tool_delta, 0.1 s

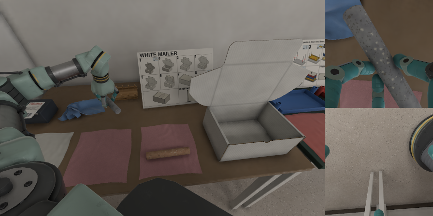R 580 431 -248, 0 100 0, -87 0 50, 142, tips 0 -82 147, 71 41 147, -71 41 147. L -272 440 529, -18 97 18, 76 2 65, 23, tips 0 31 147, 10 -9 143, -12 -8 143. Base. Head 30 42. Camera 549, 0 67 74, 100 0 0

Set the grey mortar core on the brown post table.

R500500500500500500500 L475481494508499482485t500479491i502513498m500513496 B500500500
